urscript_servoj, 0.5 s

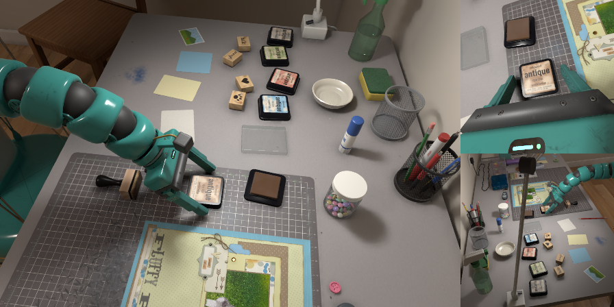R joints -18 7 24 16 46 -16 -3, 759 -310 19, 67 0 -74, 0 -100 0, 90. Torso joints 725. Camera 824 -675 592, -3 62 -78, 99 10 4
servoj([-0.3116, 0.1191, 0.4238, 0.2732, 0.8114, -0.2877, -0.0494])
rq_move(46)
set_torso([0.725])

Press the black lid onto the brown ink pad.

servoj([-0.3091, 0.1210, 0.4233, 0.2732, 0.8139, -0.2902, -0.0542])
rq_move(119)
